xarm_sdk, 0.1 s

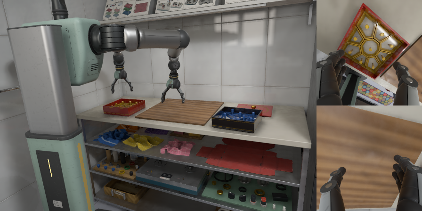R 597 -349 103, 2 9 -100, -5 99 9, 117, tips 0 -68 145, 23 66 147, 0 66 147, -23 66 147. L 640 38 165, 4 3 -100, 36 -93 -1, 117, tips 0 69 145, 23 -66 147, 0 -66 147, -23 -66 147. Base. Camera -861 -726 495, 91 30 -27, 29 -95 -7
right.set_servo_cartesian([597.0, -349.2, 102.6, 174.8, 1.2, -177.3])
right.set_gripper_position(789)
right.move_thumb(0.0, -68.3, 145.3)
right.move_index(23.0, 66.2, 146.8)
right.move_middle(0.0, 66.4, 147.2)
right.move_ring(-23.0, 65.9, 147.1)
left.set_servo_cartesian([639.9, 37.6, 165.0, -179.5, -2.8, 20.9])
left.set_gripper_position(792)
left.move_thumb(0.0, 68.8, 145.3)
left.move_index(23.0, -66.3, 146.9)
left.move_middle(0.0, -66.3, 146.9)
left.move_ring(-23.0, -66.3, 146.9)
base.move(0.0, 0.0, 0.0)

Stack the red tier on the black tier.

right.set_servo_cartesian([596.5, -318.3, 103.5, 175.8, 2.3, -160.3])
right.set_gripper_position(672)
right.move_thumb(0.0, -59.3, 145.3)
right.move_index(23.0, 55.1, 146.8)
right.move_middle(0.0, 56.4, 147.2)
right.move_ring(-23.0, 55.9, 147.1)
left.set_servo_cartesian([667.9, 82.4, 160.2, -177.3, -6.7, 8.2])
left.set_gripper_position(673)
left.move_thumb(0.0, 59.8, 145.3)
left.move_index(23.0, -56.4, 146.9)
left.move_middle(0.0, -56.4, 146.9)
left.move_ring(-23.0, -56.4, 146.9)
base.move(0.0, 0.2, 0.0)
